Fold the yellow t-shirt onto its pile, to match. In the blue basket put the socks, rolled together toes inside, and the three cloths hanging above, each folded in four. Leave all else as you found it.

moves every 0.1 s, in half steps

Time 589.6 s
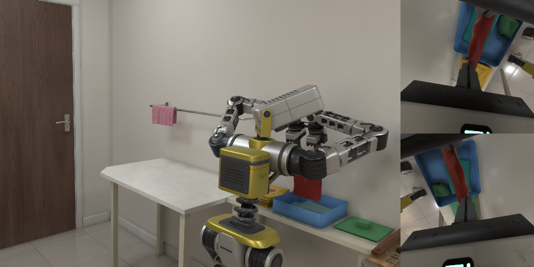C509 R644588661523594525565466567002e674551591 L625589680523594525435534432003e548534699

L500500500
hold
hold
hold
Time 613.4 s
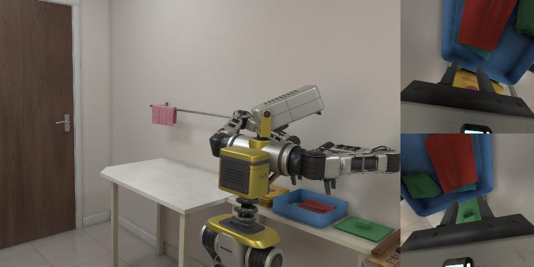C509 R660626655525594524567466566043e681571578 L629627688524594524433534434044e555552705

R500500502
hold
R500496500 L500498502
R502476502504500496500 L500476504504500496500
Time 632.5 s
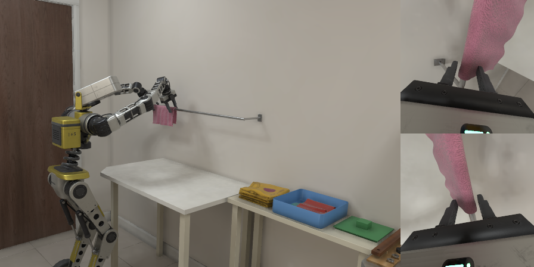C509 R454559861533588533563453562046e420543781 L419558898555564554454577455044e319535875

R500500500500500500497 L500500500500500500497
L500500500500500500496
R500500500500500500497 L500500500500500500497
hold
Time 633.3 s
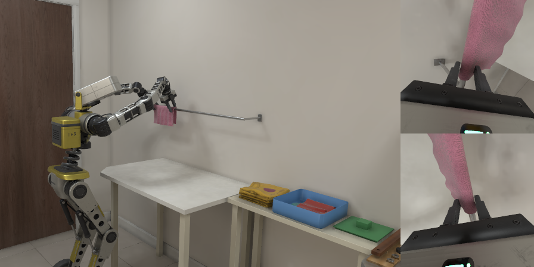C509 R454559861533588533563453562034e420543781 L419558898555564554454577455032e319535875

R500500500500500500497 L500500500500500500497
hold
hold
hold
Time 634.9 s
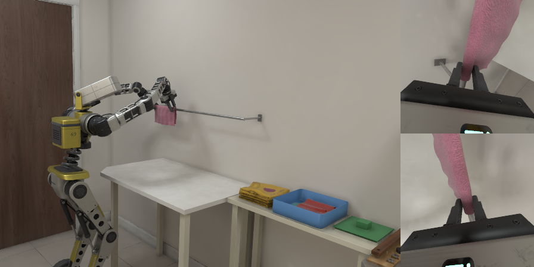C509 R455559862534588533563452562025e420543781 L420558898555564554454577455024e319535875

hold
L498502498500500502508
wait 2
R496500496
L496502496
R496496496 L496500496
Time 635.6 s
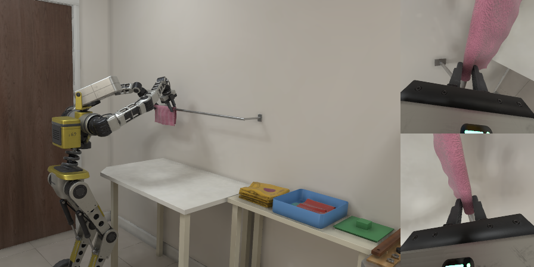C509 R455559862534588533563452562025e420543781 L420558898555564554454577456022e319535875

R494494494 L494498494
R492492493500500500497 L493496491
R492492493500500500508 L493496491498500500500
R490492493498500502508 L493496491
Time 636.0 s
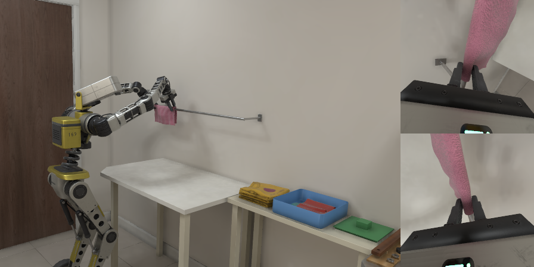C509 R455558861534588534563452561024e420542780 L419557898555564554454577455022e318535875

R492492493498500502508 L492496493e494492496
R492496495 L492498495500500502508
R492496495 L494498496
R492496495 L496498496498500500508
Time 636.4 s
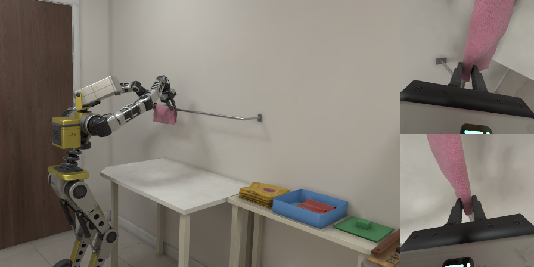C509 R454556861534588533563452561023e419542781 L418556897555564554454577455021e317533874

R492496495 L496498496498500500500
R494496496 L496500496500500500508
R494498496 L496500496
R496498496500500502508 L496500498500500502508
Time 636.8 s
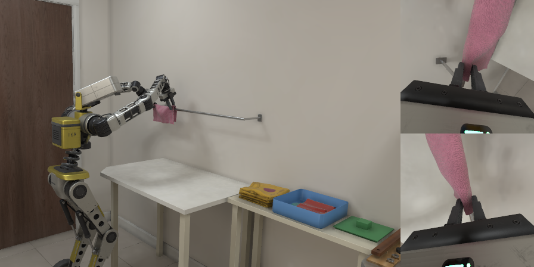C509 R453555860534588533563452562022e419541780 L418556896555564554455577455018e317533875

R496498498 L498498498
R498500498 L500498498500500500497
R498500498498500500508 L498498498
R498498498 L498498500500500500497
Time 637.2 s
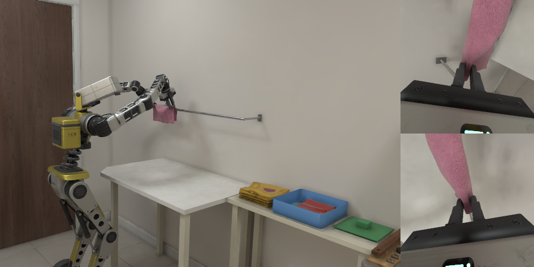C509 R453555860534588533563453562019e419541780 L417555895555564554454577455013e317533874

R498498498500500500508 L498496500
L500498498500500500497
R500498498500500500497 L498498498
R498498500 L498498498
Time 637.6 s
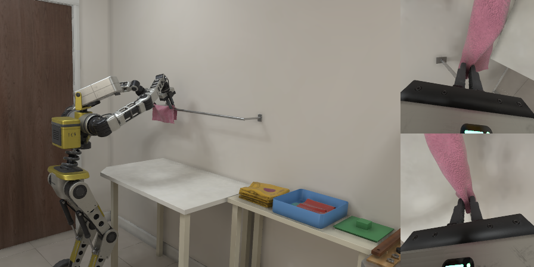C509 R453554859534588533563453562014e419541780 L417555895555564554454577455009e316533874

R498496500500500500497e496490498 L498498498
R498496500 L498498498
R500496498500500500497 L498496498
R500498498 L498496498
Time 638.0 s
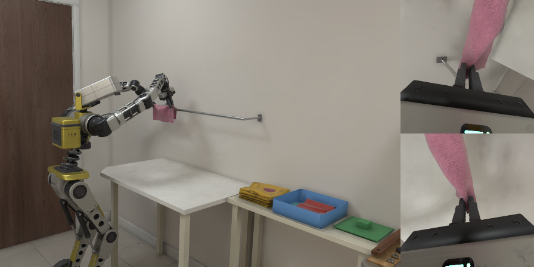C509 R452553859534588533563453562009e419539779 L416554895555564554454577455008e316532874

R500498500500500500497
hold
R500502500
hold
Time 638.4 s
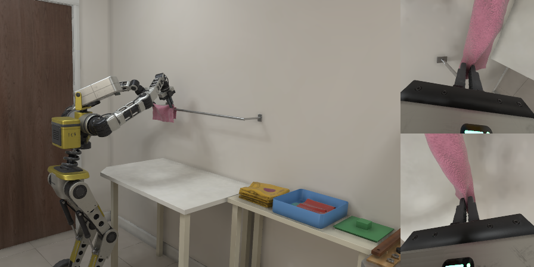C509 R452553859534588533563452562006e419539779 L416554894555564554454577455008e316532874

hold
R500502500500500502508
hold
R500502502500500500508
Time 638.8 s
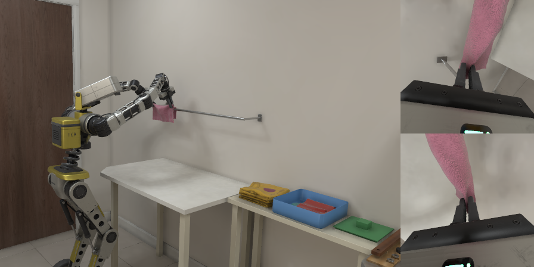C509 R452553859533588533563453562007e419539779 L416554894555564554454577455008e316532874

R500502502500500500490
R500500500
L498500500
R502500500
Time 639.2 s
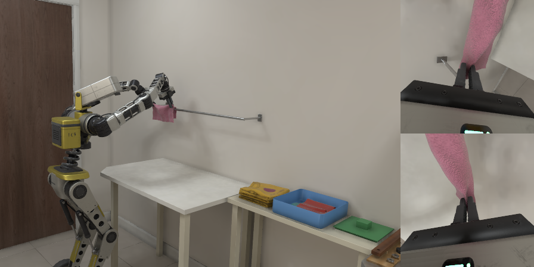C509 R452553859533588533563453562005e419539779 L416554894555564554454577455008e316532874

R502498500 L498498500
R500498500 L500498498
R498498500 L498498498
R498498498 L498498498
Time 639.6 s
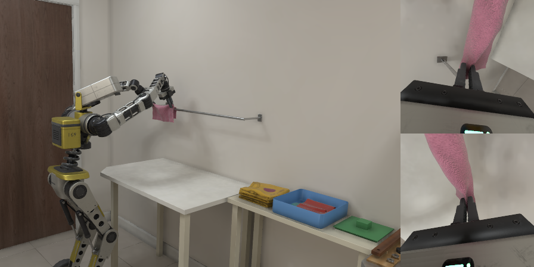C509 R452553859533588533563453562005e418539780 L416553894555564554454577455008e316532874

R500498498
hold
hold
R494488496505500492508 L492480493496500504497
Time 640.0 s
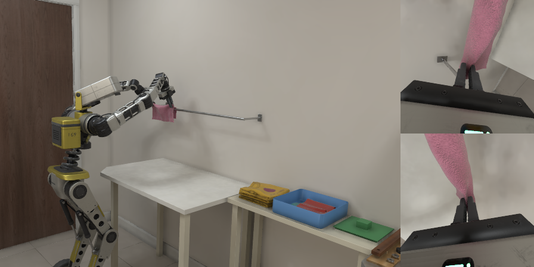C509 R452552859533588533563453562005e418539779 L415553894555564554454577455008e315532874

R487474487511500487490 L483458485491500507500
R478456474519500481500 L470438470489500511500
R468446468522500478500 L461432463487500513500
R459440459517498481500 L451428456e484462475
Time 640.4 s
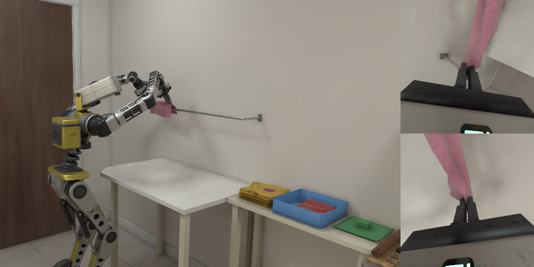C509 R448544854544579543556438555005e425537768 L410542889550572549449569450006e315527871

R453436454513498487500 L443434452e467462480
R448440446 L438454445500496500500e459470487
R442454440 L434482439498494500500e456478495
R441488435500494500500 L436510441498492502490e454486501
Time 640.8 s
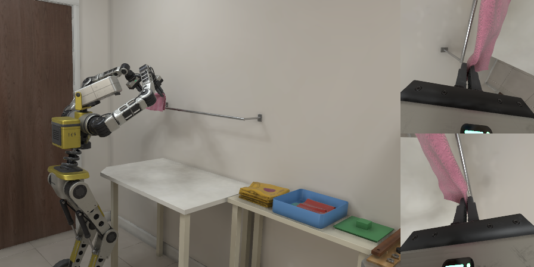C509 R437532843548573548552432552005e426532758 L397532877548573549449569448005e307521868

R440524439500488500500 L440532445498490502500e460494503
R463554461498486502500 L455554457498486502500e474500504
R489574489496484502500 L468570470498484504500e487504507
R502594506494482504500 L479590480496482504500e499508510
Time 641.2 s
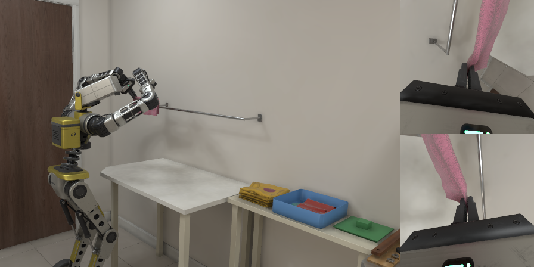C509 R429541834544574552547432557005e432537749 L387542867543574552454568443005e301520869

R505608508496480504500 L485602481494482504500e507512511
R505612508496480504500 L489608483496484504500
R507612509496482502500e526558478 L493606485496484504500
R507608511496482502500e520550479 L497604490496482502500
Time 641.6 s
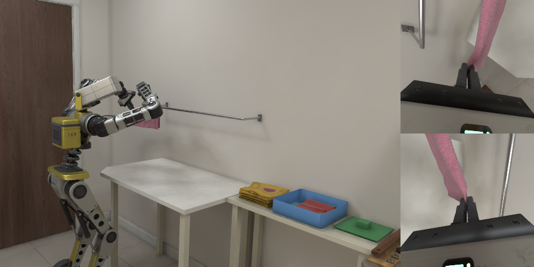C509 R430565836535576555540435565005e438549745 L384564864534576555460565435005e304523871

R507602511496482502500 L500600494496482502500
R509598513496484502500 L502596494496484502500
R513598517496484502500 L504596494496484502500e542522505
R515596519498484502500 L504596494496484502500e546524501
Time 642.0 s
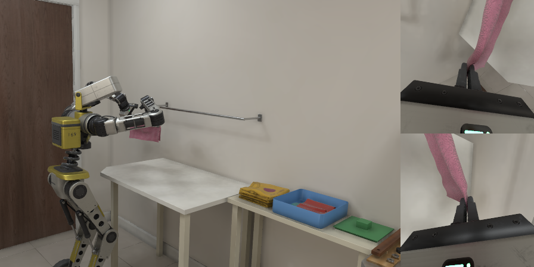C509 R432586839527578556533438571005e441560742 L385586862526578557467563429005e313528872

R516596521498484502500 L504596494496484502500e548528502
R518594523496484500500 L506596494496484500500e552534502
R520594526496484500500 L506596496496486500500e552538502
R520586524498486502500 L506588496496486502500
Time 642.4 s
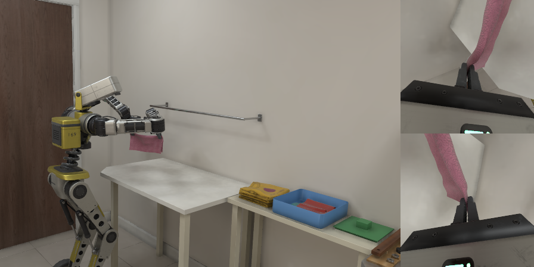C509 R436607844519580557524440576005e443570743 L386606861519580557475560424005e324535872

R518576523498488502500 L506578496496488502500
R515562519498490500500 L506564496498490500500
R511546515498492500500 L506548498498492500500
R506524506 L504526498
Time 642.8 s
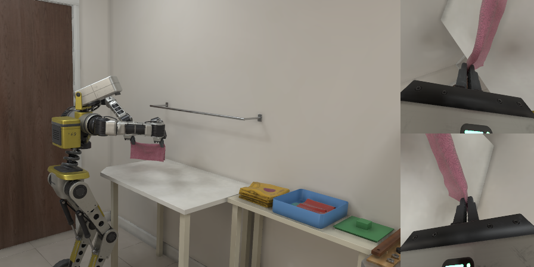C509 R439621848514581557519441579005e442576746 L387620861514581557481559421005e332543872

R502506502500498500500
hold
hold
hold
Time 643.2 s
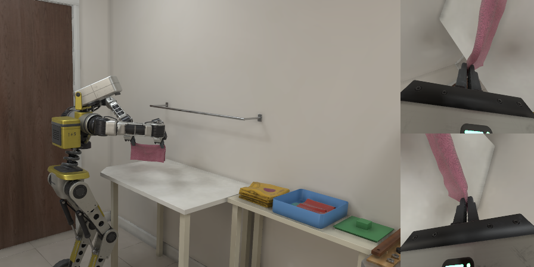C509 R439621849514581557519441579005e442577746 L387622861514581557481559421005e332543872

hold
R500500500
R498508496500498500507 L498508498500498498507
R497522490 L497522492
R495536480500500500490 L493536481500498500490
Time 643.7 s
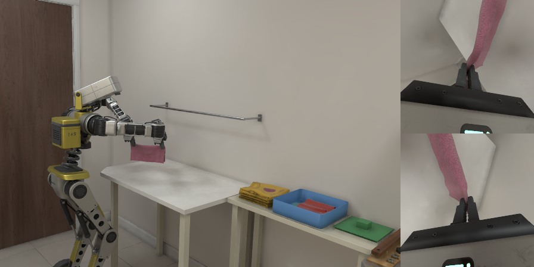C509 R439623848513581557518441579006e442578745 L387624860514581557482559421005e333545872

R494546469 L492546471500500500500
R491550459 L489548461e536522479
R489544453 L487544453
R488540447 L486538447
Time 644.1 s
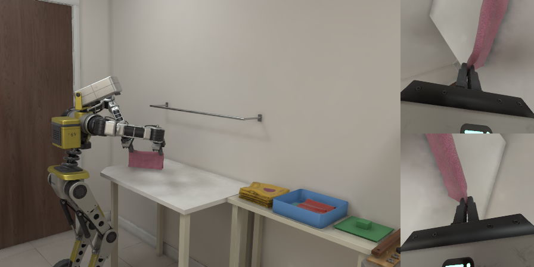C509 R437633840514581557519441579005e443582738 L385633852514581557482559421005e340549868

R486536445 L486536443
R484536443e496504450 L488536441
R486538443 L488538443
R488540445 L488540447
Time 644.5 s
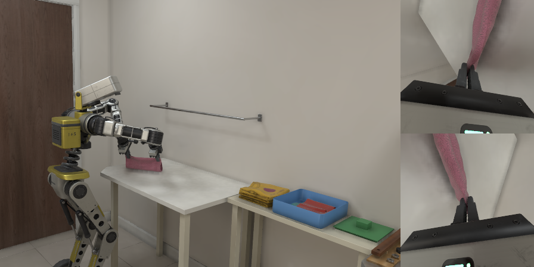C509 R434641828514581557519441579005e442584727 L382641840514581557482559421005e349556862

R488544449 L488542449
R488544451 L488544451
R488544451 L488544451
R487544453 L489542453e522556474
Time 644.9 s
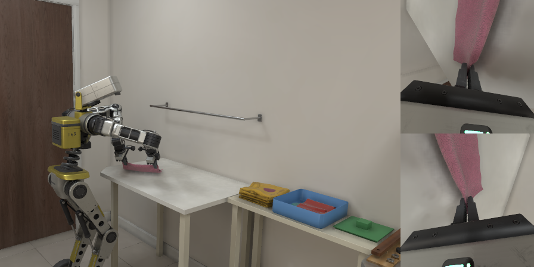C509 R432650817514581557519441579005e439587717 L380650829514581557482559421005e356564854

R489540457 L489540457e518560475
R493534463 L493534463e513552481
R494526471 L494526471e505548490
R495520482 L495518482e500542496
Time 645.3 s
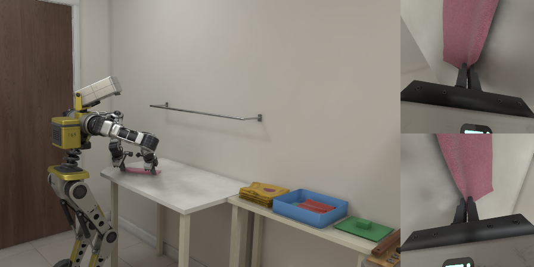C509 R430658809514581557519441579005e437589711 L378658821514581557482559421005e359576850

hold
hold
R500500498
hold
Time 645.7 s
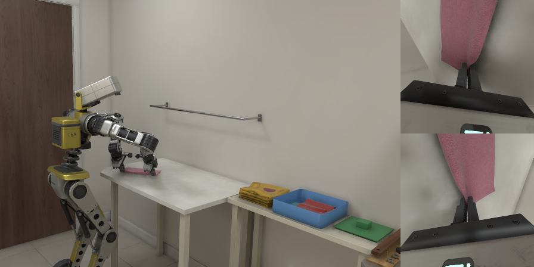C509 R430659808514581557519441579005e437589710 L378659820514581557482559421005e359578850

R498500498500500500511 L498500498500500500511
R498498496 L496500496
R498496494500500500508 L496498494500500500508
R496494494 L497494492
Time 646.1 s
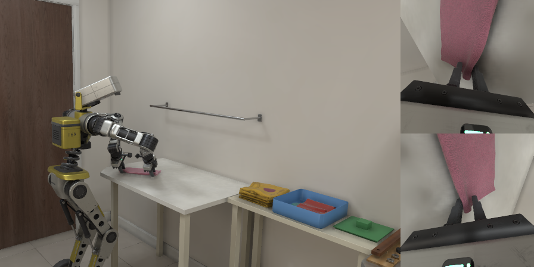C509 R429658807514581557519441579024e436588710 L377658820514581557482559421024e359578850

R495492490498500500504 L497492488498500502503
R495486486 L497486486
R497482482500500500503 L495482484500500500503
R497478482 L495478482
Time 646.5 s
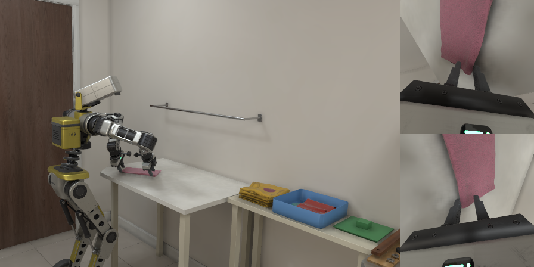C509 R428655804514581557519441579030e435587706 L376655816513581557481558421030e359578849

R497472488 L497474486
R498470494 L498470494
R496474496498504502500 L502472504498504500503
R486480495496512504500 L505480514496512502500
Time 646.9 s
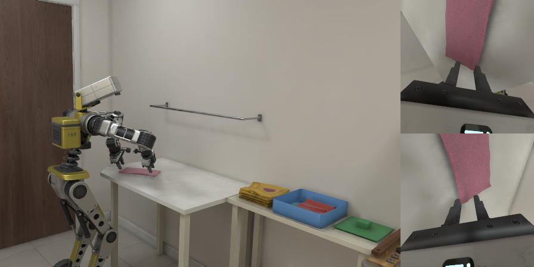C509 R427649802514582556521442579030e434584703 L376649816515582556480558421033e359575849

R475484490494520506504 L506486525494520506500
R465486485489528507500 L508486531491528507500
R459484485487534507500 L507484535489534509504
R459484487487536507500 L509484535487536509500
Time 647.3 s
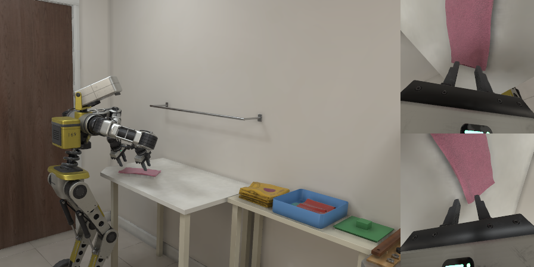C509 R420646799521586546541450576034e436585707 L378646822521586546459550424037e354569859

R459488489487536509504 L510486533487536509500
R458490493487534509500e519510564 L510488531487534507500
R460490495487534509500 L510490531489534507503
R462492499487536507500 L510492531489536509500
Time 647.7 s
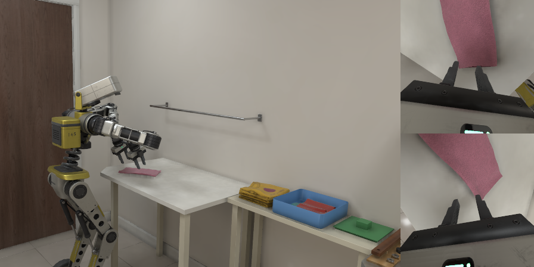C509 R411643797526591532562459567038e440588720 L380643829526591532438541433040e343563871

R464494503487536507503 L508494527487536509500
R465496507487534509500 L508496525487534509500
R469498512489534511500 L508500523489534509503e458486527
R471502516491536511500 L510500521493536512500
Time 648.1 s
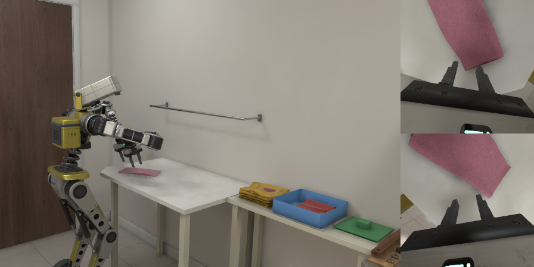C509 R404643799525595517580469551041e441592736 L382643834526595517420531449043e332560878

R470504520495536512500 L510502521495536512500
R470504524497534514500 L508504523497534514500
R468504526497534514503 L508504523497534514500
R468506528497536514500 L508504521497536514500
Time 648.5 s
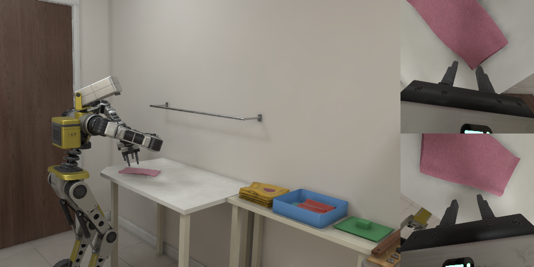C509 R397644804519598508593479529044e438597748 L384644839519598509407521470043e328559881

R466508530497536514500e491506545 L507508519497536514503
R464508531499534514500e493492546 L507510519499536514500
R462510531499534514500e487500545 L507512517499536514500
R461512533497534516500 L507512517497536514500
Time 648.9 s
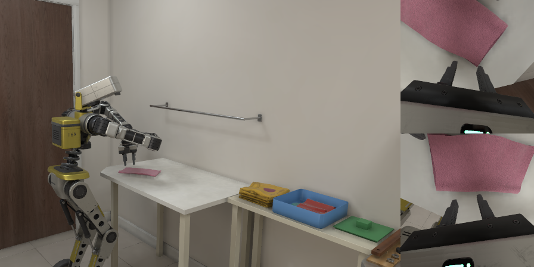C509 R389646811510599503599489504044e436597758 L385646842510599503401510496046e328561881

R463514533497534514503 L507512515497534514500
R464514531499530512500 L507512515499530512500
R468512528499526510500 L505512508499526510500
R476510522499520510500 L506510506499520508500
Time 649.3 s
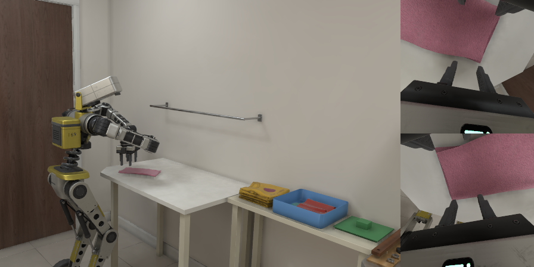C509 R382648817502600500598498483047e431602765 L386648845502600500401502517046e330564881

R485508515500512506500 L504508504500514506500
L502504502
hold
hold
